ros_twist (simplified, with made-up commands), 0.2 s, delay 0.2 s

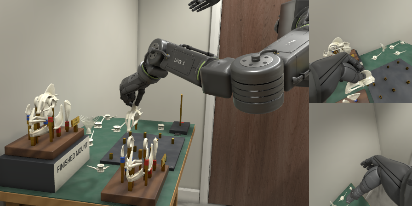R 427 -404 497, 72 46 -52, 47 -87 -11, 81, tips 13 -10 103, 18 89 104, 3 90 105, -11 90 102, -24 88 86. L 542 153 192, 0 -46 -89, -100 0 0, 0, tips 13 -33 104, 20 -44 106, 5 -45 106, -8 -34 50, -18 -34 45. Base. Camera 306 1133 424, 17 -96 -22, -98 -19 3

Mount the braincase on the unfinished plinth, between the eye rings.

right_twist: {linear: {x: -0.001, y: 0.002, z: 0.001}, angular: {x: 0.00, y: 0.00, z: 0.00}}
right_gripper: {position: 0.081}
right_thumb: {thumb_x: 0.000, thumb_y: 0.000, thumb_z: 0.000}
right_index: {index_x: 0.000, index_y: 0.000, index_z: 0.000}
right_middle: {middle_x: 0.000, middle_y: 0.000, middle_z: 0.000}
right_ring: {ring_x: 0.000, ring_y: 0.000, ring_z: 0.000}
right_little: {little_x: 0.000, little_y: 0.000, little_z: 0.000}
left_twist: {linear: {x: -0.054, y: 0.117, z: -0.052}, angular: {x: 0.02, y: 0.00, z: -0.01}}
left_gripper: {position: 0.000}
left_thumb: {thumb_x: 0.000, thumb_y: 0.000, thumb_z: 0.000}
left_index: {index_x: 0.000, index_y: 0.000, index_z: 0.000}
left_middle: {middle_x: 0.000, middle_y: 0.000, middle_z: 0.000}
left_ring: {ring_x: 0.000, ring_y: 0.000, ring_z: 0.000}
left_little: {little_x: 0.000, little_y: 0.000, little_z: 0.000}
cmd_vel: {linear: {x: 0.000, y: 0.000}, angular: {z: 0.00}}
